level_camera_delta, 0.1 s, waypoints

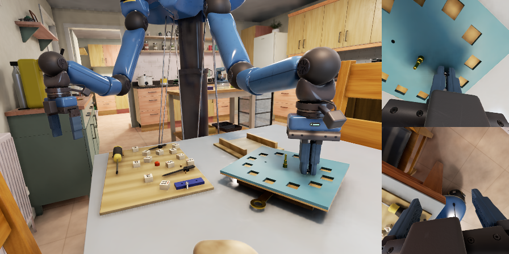R -420 164 651, 0 100 0, -91 0 42, 94. L 259 213 430, 0 100 0, 94 0 -34, 7. Base. Camera 267, -1 24 97, 100 5 0

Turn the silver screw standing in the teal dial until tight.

R500500501499500500500 L500500500500554500493 B500500500
